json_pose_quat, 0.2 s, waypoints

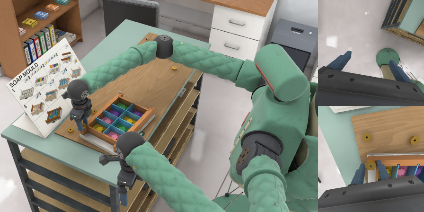R 840 164 85, 1 0 -100, -2 -100 0, 35. L 467 510 263, 0 0 -100, 0 -100 0, 110. Base. Camera 202 1159 1289, 20 -70 -68, -95 -32 5
{"right": {"position": [0.840, 0.164, 0.085], "rotation": [0.002, 1.000, -0.011, 0.004], "gripper": 0.035}, "left": {"position": [0.467, 0.510, 0.263], "rotation": [0.001, 1.000, 0.000, -0.001], "gripper": 0.110}, "base": [0.000, 0.000, 0.000]}

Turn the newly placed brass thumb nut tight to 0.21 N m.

{"right": {"rotation": [0.002, 0.974, 0.225, 0.001]}, "left": {"rotation": [0.000, 1.000, 0.000, -0.001]}}
